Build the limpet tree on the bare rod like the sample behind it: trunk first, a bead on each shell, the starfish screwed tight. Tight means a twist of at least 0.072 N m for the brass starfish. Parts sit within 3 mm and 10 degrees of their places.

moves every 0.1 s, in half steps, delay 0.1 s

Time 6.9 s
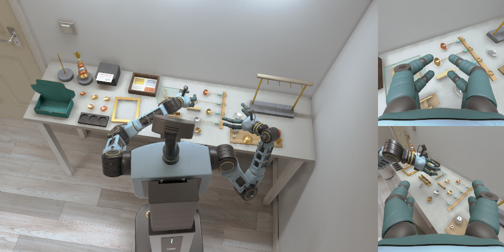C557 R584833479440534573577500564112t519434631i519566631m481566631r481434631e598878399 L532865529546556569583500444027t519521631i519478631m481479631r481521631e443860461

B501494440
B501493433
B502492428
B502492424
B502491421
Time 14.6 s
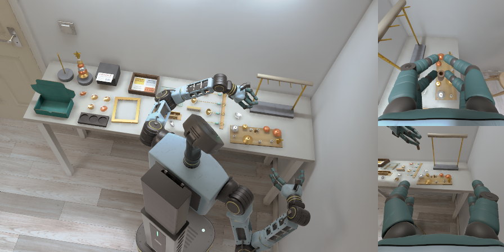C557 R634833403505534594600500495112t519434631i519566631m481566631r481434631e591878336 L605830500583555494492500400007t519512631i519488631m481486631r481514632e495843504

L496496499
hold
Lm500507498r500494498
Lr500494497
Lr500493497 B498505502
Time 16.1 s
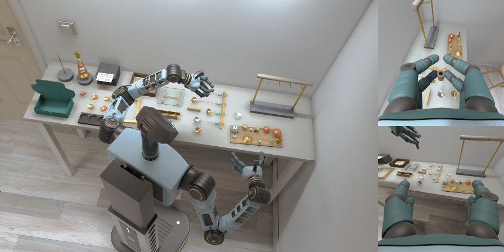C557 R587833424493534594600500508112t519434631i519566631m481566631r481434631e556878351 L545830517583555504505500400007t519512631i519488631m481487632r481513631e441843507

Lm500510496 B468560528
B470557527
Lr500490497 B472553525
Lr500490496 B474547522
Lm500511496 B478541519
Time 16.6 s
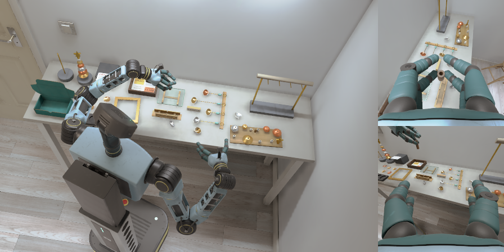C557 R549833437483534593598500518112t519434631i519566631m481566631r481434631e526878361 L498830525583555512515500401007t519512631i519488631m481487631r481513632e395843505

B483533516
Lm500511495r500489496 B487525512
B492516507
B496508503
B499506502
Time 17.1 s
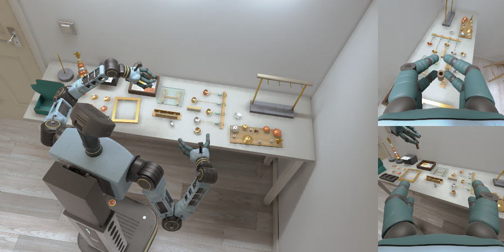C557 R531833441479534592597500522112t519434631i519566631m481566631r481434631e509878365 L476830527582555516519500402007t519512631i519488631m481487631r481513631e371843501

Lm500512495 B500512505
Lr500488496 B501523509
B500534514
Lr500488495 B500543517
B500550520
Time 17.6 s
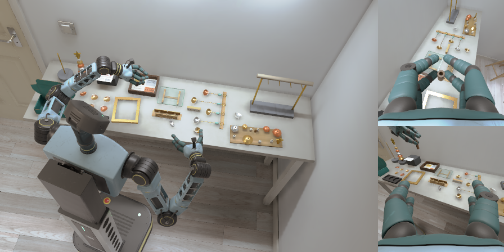C557 R520833449476534591597500525112t519434631i519566631m481566631r481434631e501878371 L463830532581555519522501403007t519512631i519488631m481487631r481513632e360843503

B500557523
Lm500513495r500488495 B499562525
Lr500487495 B499566526
B499568527
B499569528
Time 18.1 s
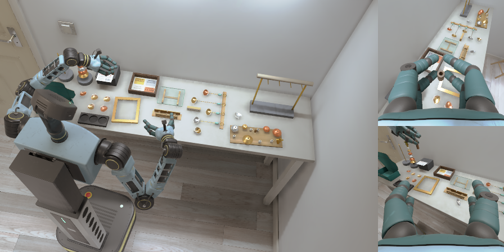C557 R481833471467534588594500535112t519434631i519566631m481566631r481434631e468878393 L415830549579555527532500405007t519512631i519488631m481487631r481513631e313843510

B499568528
Lm500514495 B499565527
B499561525
L501498496r500486494 B499556522
Le496494501 B500549520
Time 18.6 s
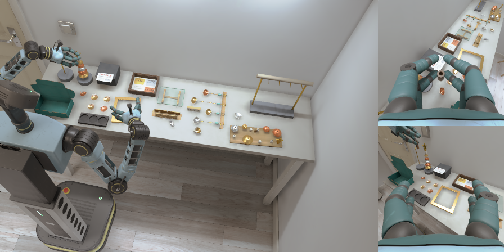C557 R444833488459534585590500543112t519434631i519566631m481566631r481434631e442878407 L372830559576555534540500408007t519512631i519488631m481487632r481513631e279843511

B500541517
Lm500515494 B500533513
B500523509
B500513505
hold
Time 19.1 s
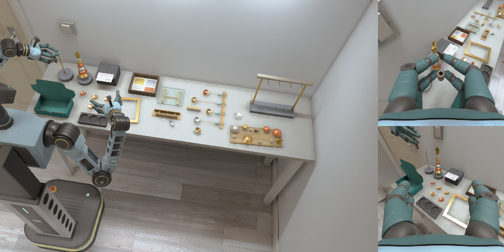C557 R422833496455534583588500548112t519434631i519566631m481566631r481434631e422878416 L346830563575555538545500411007t519512631i519488631m481487632r481513631e251842510

Lm500515493
Lr500485494
Lm500516493
hold
hold
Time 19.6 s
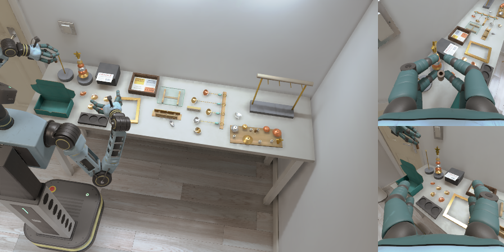C557 R423833496455534583588500548112t519434631i519566631m481566631r481434631e422878416 L348830563574555538545500411007t519512631i519488631m481487631r481513631e251842510

hold
Lm500516493r500485493
hold
Lr500484493
hold
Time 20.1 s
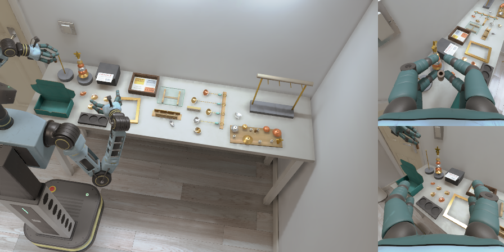C557 R423833496455534583588500548112t519434631i519566631m481566631r481434631e422878416 L347830563575555538545500411007t519512631i519488631m481487631r481513631e251842510

Lm500517492
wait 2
L496496507500504500500
L494492521500510500500
L490490539500516500500
L487492555500518500500r500483493
L486498558500516498500
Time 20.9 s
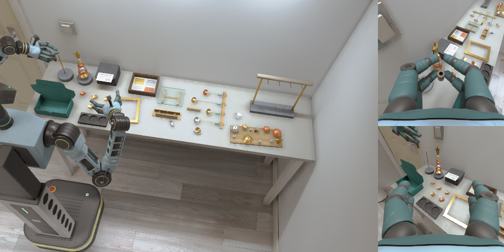C557 R423833496455534583588500548112t519434631i519566631m481566631r481434631e422878416 L347829566576555534541500409007t519512631i519488631m481487631r481513631e252841511

L487502557500512498500
L488506553500508498500m500518492
L488508551
L486512550500502500500
L488514549r500482492
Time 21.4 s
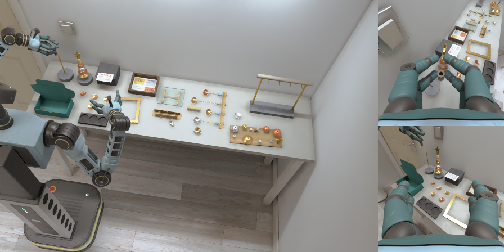C557 R423833496455534583588500548112t519434631i519566631m481566631r481434631e421878416 L345830578579555527533500406007t519512631i519488631m481487631r481513631e258838514

L489516545
L491514537502500500500m500518491
L493510525
hold
hold
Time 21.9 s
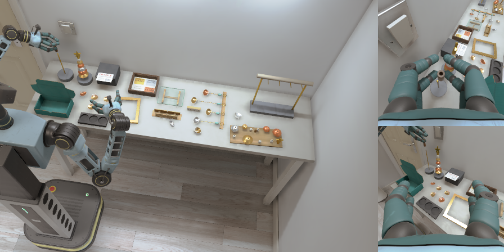C557 R423833496455534583588500548112t519434631i519566631m481566631r481434631e421878416 L343832585579555527532500405007t519512631i519488631m481488631r481513631e260837515

hold
hold
Lr500481491
hold
Lm500518491
hold
Lm500519491r500481491
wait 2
L496508499r500480491
L496518501
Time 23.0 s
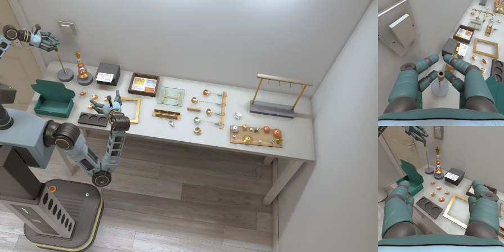C557 R423833496455534583588500548112t519434631i519566631m481566631r481434631e422878416 L343833586579555527532500405007t519512631i519488631m481487631r481513631e261837515

L494524501
L494524501
L496522499
L496520499
L498520498
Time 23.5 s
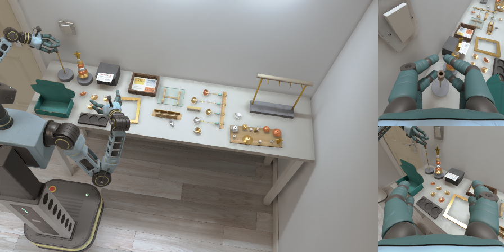C557 R423833496455534583588500548112t519434631i519566631m481566631r481434631e422878416 L342837587579555527532500405007t519512631i519488631m481487631r481513631e260839514

L498520498m500520491
L498532498
L498546498r500479490
L498562498
L498570498
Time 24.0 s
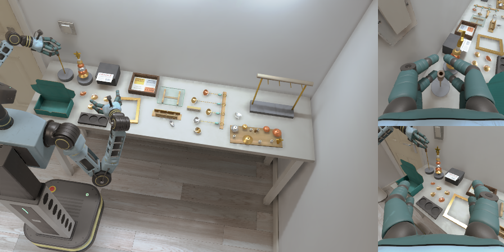C557 R423833496455534583588500548112t519434631i519566631m481566631r481434631e422878416 L342845587579555527532500405007t519512631i519488631m481487631r481512631e260843512

L498576498
L498576498
L498576498m500521490e496528487
L499578496
L499578496
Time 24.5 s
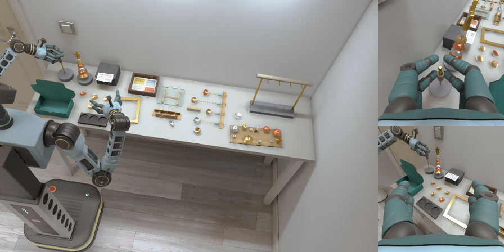C557 R423833496455534583588500548112t519434631i519566631m481566631r481434631e422878416 L342858587579555527532500405007t519512631i519488631m481487632r481512631e259848510

L499578496m500522490
L499576496
L498574498
L499570496m500523489
L500560498
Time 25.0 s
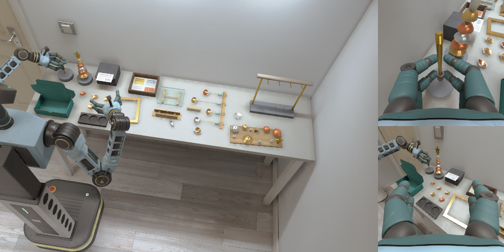C557 R423833496455534583588500548112t519434631i519566631m481566631r481434631e422878416 L342875587579555527532500405007t519512631i519488631m481487632r481512631e260855507

L498546498
L500532498t500506500i500494500m500518490r500486492
L498520498t500510500i500490500m500512491r500492493
Lm500510492r500493494
Li500494500m500509493r500495495
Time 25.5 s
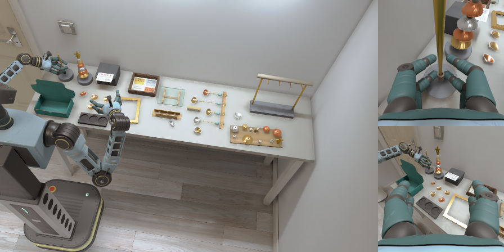C557 R423833496455534583588500548112t519434631i519566631m481566631r481434631e422878416 L342881587579555527532500405020t519519631i519482631m481487630r481513630e261857506

Lm500507494r500496496
Lm500506496r500498498
Lm500504497r500499499
Lm500503499r500501500
Lm500501500r500501501
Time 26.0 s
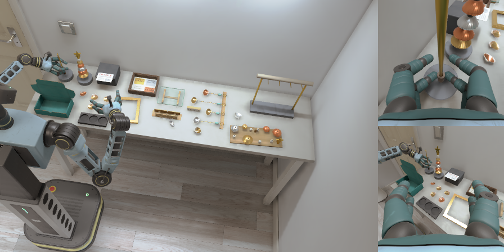C557 R423833496455534583588500548112t519434631i519566631m481566631r481434631e422878416 L342882587579555527532500405027t519522631i519478631m481486627r481515628e261857505

Lm500500501r500502501
Lm500498502r500503502
Lm500497502r500505502
Lm500495502r500505502
Lm500494502
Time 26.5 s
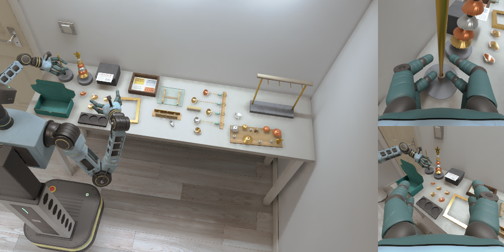C557 R423833496455534583588500548112t519434631i519566631m481566631r481434631e422878416 L342882587579555527532500405027t519522631i519478631m481484629r481519630e261857505

L491496494r500503501
L480490490
L460478484m500498501
L443464479
L424444473m500499500
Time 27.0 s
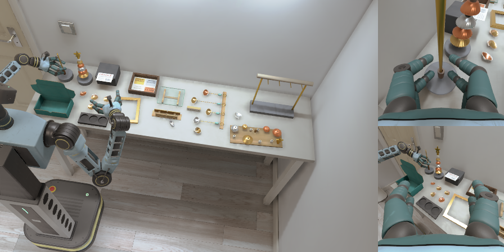C557 R423833496455534583588500548112t519434631i519566631m481566631r481434631e422878416 L339880586579555527533500405027t519522631i519478631m481479631r481522631e258857505

L409426466500502500500
L413416456498508502500e424470483
L430416450497518505500
L464422444496530509500
L499434441497540514500
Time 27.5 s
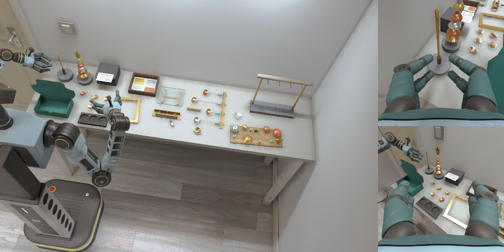C557 R423833496455534583588500548112t519434631i519566631m481566631r481434631e421878416 L324866578579556524528500404028t519522631i519478631m481478631r481522631e244854501

L528442440497546516500
L544450441497548518500
L550454441498550518500
L553456439500550518500
L553456439502550519500
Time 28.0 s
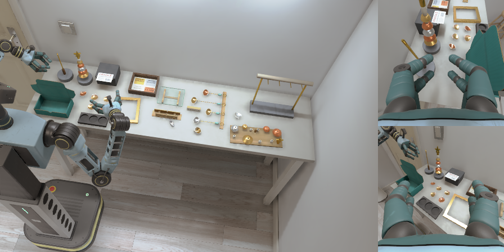C557 R423833496455534583588500548112t519434631i519566631m481566631r481434631e421878416 L330856567576565499499500400028t519522631i519478631m481478631r481522631e247847506

L553456439502550519500
L553456439502550519500
L551458439504550519500
L551458439507550518500
L551456437507550516500
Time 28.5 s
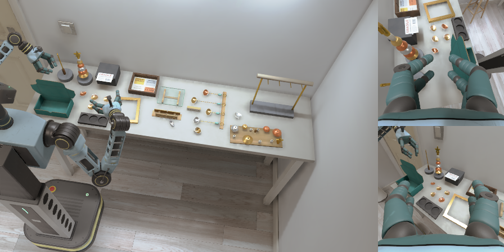C557 R423833496455534583588500548112t519434631i519566631m481566631r481434631e421878416 L341847554561575475463500407028t519522631i519478631m481478631r481522631e261838515

L551458437509550516500
L549458436509550516500e566444517
L549458436511548514500e560438514
L547458438511548514500e555424511
L541464445510542512500e546430505
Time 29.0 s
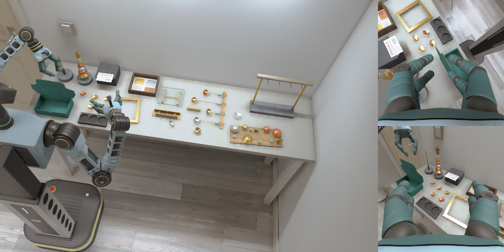C557 R423833496455534583588500548112t519434631i519566631m481566631r481434631e421878416 L350840543544582464437500422028t519522631i519478631m481478631r481522631e271830518

L531472455509534508500e540444504
L518480471505522505500e524462501
L507488483
L502494492
hold
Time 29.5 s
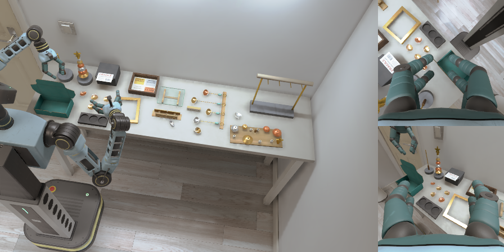C557 R423833496455534583588500548112t519434631i519566631m481566631r481434631e421878416 L355836536533586461423500436028t519522631i519478631m481478631r481522631e278819518

hold
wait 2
B500499499
B497490496
B492476492
B487463487
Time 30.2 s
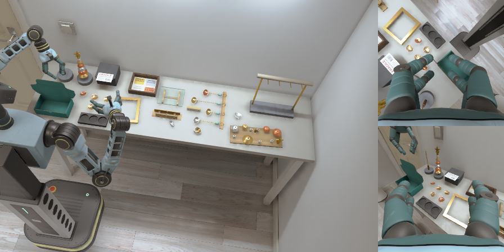C557 R424833495456534583588500547112t519434631i519566631m481566631r481434631e423878415 L356836535533586460423500436028t519522631i519478631m481478631r481522631e280819518

B485456484
B485456483
B488463486
B492476491
hold
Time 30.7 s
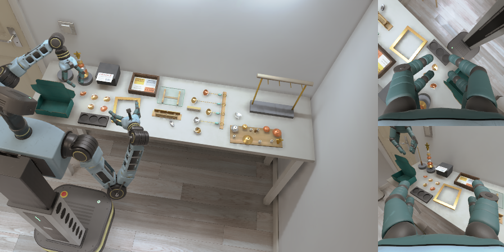C557 R451833477460533585591501542112t519434631i519566631m481566631r481434631e444878398 L386836522530586459419499441028t519522631i519478631m481478631r481522631e307819510

B501497498
B504494497
B507486494
B509480492
B510474490
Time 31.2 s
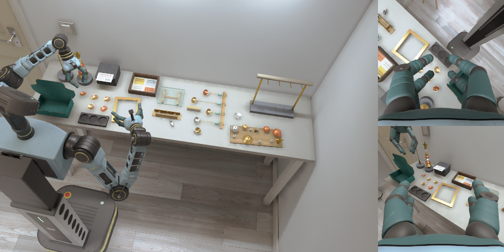C557 R452832478461534586591500541112t519434631i519566631m481566631r481434631e447878398 L387836523530586458419500442028t519522631i519478631m481478631r481522631e312819511

B512469488
B514464486
B517460485
B518456483
B519452481
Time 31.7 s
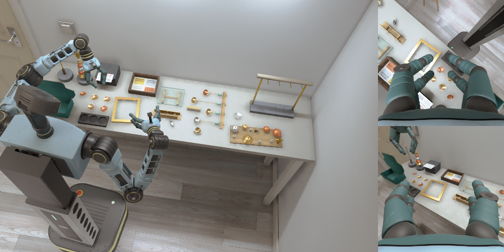C557 R478833476466534588593500536112t519434631i519566631m481566631r481434631e469878397 L415836524528586457416500446028t519522631i519478631m481478631r481522631e341819517

B521448479
B522445478
B523442477
B524440477
B525437476
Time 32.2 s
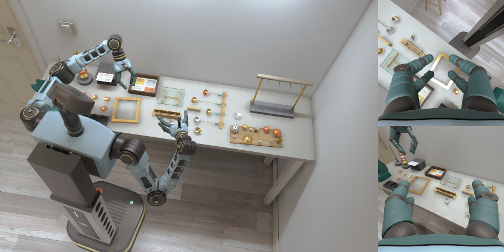C557 R510833471472534590596500529112t519434631i519566631m481566631r481434631e493878393 L451836524524586455412500452028t519522631i519478631m481478631r481522631e373819522

B526436475
B526434474
B526434474
B526433474
B527434474
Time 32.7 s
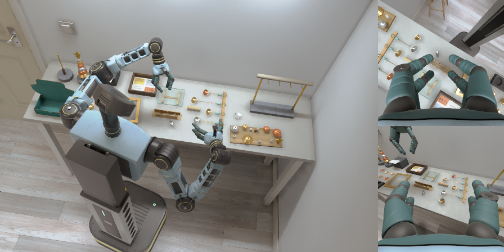C557 R552833462481534592598500520112t519434631i519566631m481566631r481434631e527878386 L498836520520586453408500461028t519522631i519478631m481478631r481522631e419819525

B526435474
B525436475
B525437476
B525439476
B523442477
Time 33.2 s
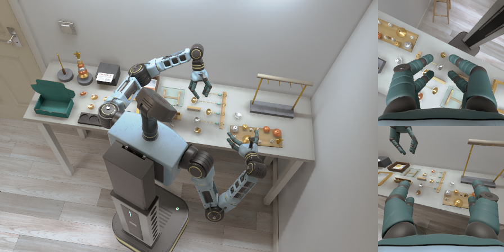C557 R596833447490534594599500510112t519434631i519566631m481566631r481434631e567878373 L549836510515586451405500470028t519522631i519478631m481478631r481522631e476819524

B522445478
B521449480
B519452481
B517456483
B516461485
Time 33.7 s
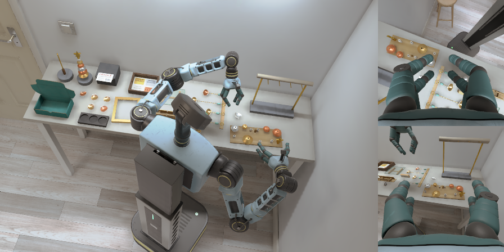C557 R628833433498534594600500502112t519434631i519566631m481566631r481434631e592878362 L585836500511586450402500478028t519522631i519478631m481478631r481522631e512819519

B515466486
B512470488
B510475490
B508480493
B506486495
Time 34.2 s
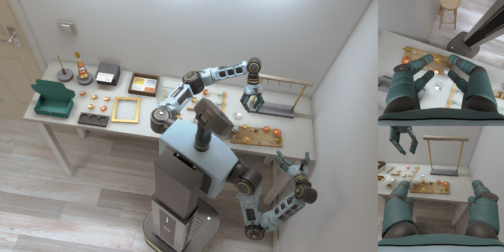C557 R646833424502534594600500498112t519434631i519566631m481566631r481434631e606878355 L607836493509586450402500482028t519522631i519478631m481478631r481522631e532819515

B504492497
hold
hold
hold
hold
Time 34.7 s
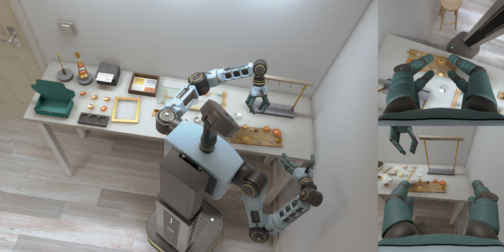C557 R649833423503534594600500497112t519434631i519566631m481566631r481434631e608878354 L610836492509586449401500483028t519522631i519478631m481478631r481522631e535819515

hold
hold
hold
hold
L496514497502504500500
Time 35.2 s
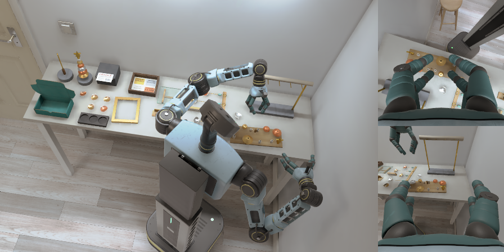C557 R649833423503534594600500497112t519434631i519566631m481566631r481434631e608878354 L610836491508586449401500483028t519522631i519478631m481478631r481522631e535819515

L499534496504508501500
L500566492506516501500
L502596490508524500500
L502622488512530500500
L501638486513534498500
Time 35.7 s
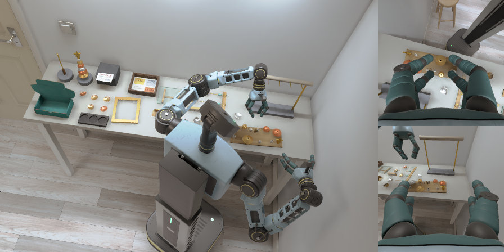C557 R649833422503534594600500497112t519434631i519566631m481566631r481434631e608878354 L611844490505587451401500490028t519522631i519478631m481478631r481522631e536822514

L501646486515536499500
L501648484515536499500e512548480
L501638486513532498500
L500622488511528498500
L500598492509520498500
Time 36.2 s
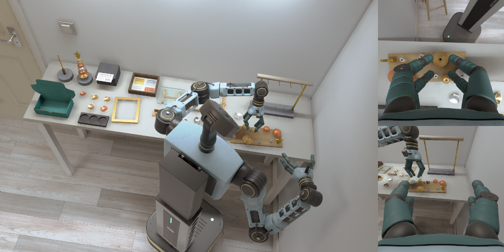C557 R649833423503534594600500497112t519434631i519566631m481566631r481434631e608878354 L611872488494591459401500513028t519522631i519478631m481478631r481522631e539833511

L499574494507514497500
L497546495
hold
hold
hold
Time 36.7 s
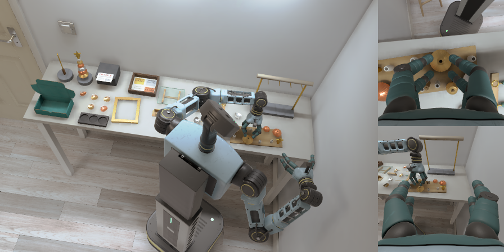C557 R649833423503534594600500497112t519434631i519566631m481566631r481434631e608878354 L612886487491593463403500523028t519522631i519478631m481478631r481522631e540838508

hold
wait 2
L498512500
L500526500500502500500
L500536500
L500536498
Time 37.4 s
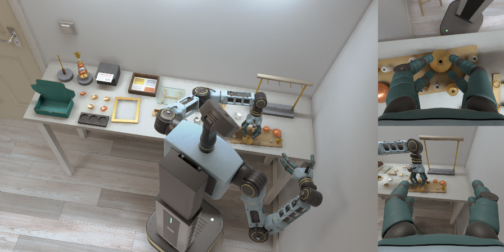C557 R649833423503534594600500497112t519434631i519566631m481566631r481434631e608878354 L612888487491593463403500523028t519522631i519478631m481478631r481522631e540838508

L496528491
L491518484
L489510475
L486504469
L485502464
